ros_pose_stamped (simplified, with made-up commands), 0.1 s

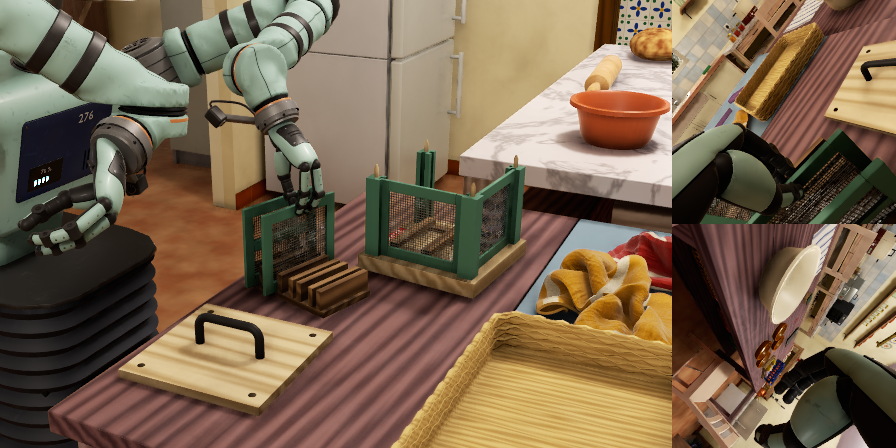R 475 -376 240, -49 -80 -34, 87 -48 -12, 33, tips 12 16 104, 18 62 105, 3 62 105. L 508 66 128, -1 0 -100, -96 27 1, 2, tips 13 -33 104, 18 -46 106, 4 -47 105. Base. Camera 1099 -942 564, -43 82 -37, 89 47 0
right_pose: {position: {x: 0.4746, y: -0.3756, z: 0.2399}, orientation: {x: 0.686, y: 0.445, z: -0.520, w: 0.247}}
right_gripper: {position: 0.0328}
right_thumb: {thumb_x: 0.0124, thumb_y: 0.0165, thumb_z: 0.1045}
right_index: {index_x: 0.0175, index_y: 0.0619, index_z: 0.1052}
right_middle: {middle_x: 0.0034, middle_y: 0.0618, middle_z: 0.1055}
left_pose: {position: {x: 0.5080, y: 0.0663, z: 0.1276}, orientation: {x: 0.603, y: -0.798, z: -0.002, w: 0.002}}
left_gripper: {position: 0.0016}
left_thumb: {thumb_x: 0.0130, thumb_y: -0.0326, thumb_z: 0.1041}
left_index: {index_x: 0.0179, index_y: -0.0464, index_z: 0.1055}
left_middle: {middle_x: 0.0037, middle_y: -0.0472, middle_z: 0.1052}
base: {forward: 0.0000, left: 0.0000, turn_left: 0.000}

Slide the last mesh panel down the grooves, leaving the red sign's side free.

right_pose: {position: {x: 0.4742, y: -0.3757, z: 0.2401}, orientation: {x: 0.686, y: 0.445, z: -0.521, w: 0.247}}
right_thumb: {thumb_x: 0.0128, thumb_y: 0.0168, thumb_z: 0.1045}
right_index: {index_x: 0.0182, index_y: 0.0614, index_z: 0.1052}
left_pose: {position: {x: 0.5083, y: 0.0657, z: 0.1291}, orientation: {x: 0.603, y: -0.798, z: -0.002, w: 0.002}}
left_gripper: {position: 0.0000}
left_thumb: {thumb_x: 0.0139, thumb_y: -0.0431, thumb_z: 0.1000}
left_index: {index_x: 0.0169, index_y: -0.0384, index_z: 0.1025}
left_middle: {middle_x: 0.0036, middle_y: -0.0432, middle_z: 0.1032}
